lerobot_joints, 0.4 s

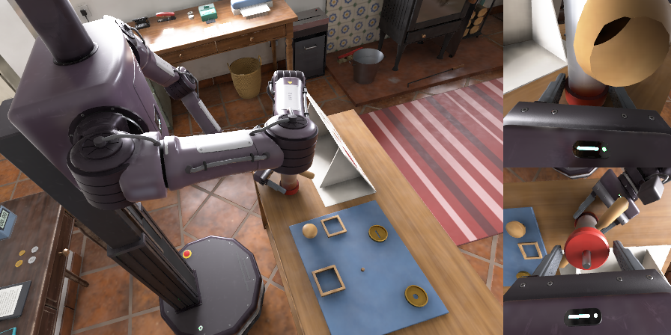R joints 78 5 -100 76 -76 -9 162, 459 31 961, 0 0 -100, 3 100 0, 84. L joints 27 30 -99 61 37 21 -125, 457 34 811, 60 -76 -24, -79 -62 0, 70. Torso joints 878. Base. Camera 237 -579 1703, 10 63 -77, 94 -30 -13
{"right_j1.pos": 78.4, "right_j2.pos": 5.1, "right_j3.pos": -100.0, "right_j4.pos": 75.6, "right_j5.pos": -76.3, "right_j6.pos": -8.7, "right_j7.pos": 162.1, "right_grip.pos": 77, "left_j1.pos": 26.9, "left_j2.pos": 29.7, "left_j3.pos": -98.7, "left_j4.pos": 60.9, "left_j5.pos": 37.1, "left_j6.pos": 21.5, "left_j7.pos": -125.2, "left_grip.pos": 63, "t1.pos": 877.8, "forward.pos": 0.0, "left.pos": 0.0, "turn_left.pos": 0.0}

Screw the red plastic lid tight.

{"right_j1.pos": 79.4, "right_j2.pos": 4.8, "right_j3.pos": -101.6, "right_j4.pos": 75.7, "right_j5.pos": -75.2, "right_j6.pos": -7.4, "right_j7.pos": 150.8, "right_grip.pos": 79, "left_j1.pos": 26.9, "left_j2.pos": 29.7, "left_j3.pos": -98.7, "left_j4.pos": 60.9, "left_j5.pos": 36.8, "left_j6.pos": 21.2, "left_j7.pos": -125.3, "left_grip.pos": 54, "t1.pos": 877.7, "forward.pos": 0.1, "left.pos": 0.1, "turn_left.pos": 0.0}
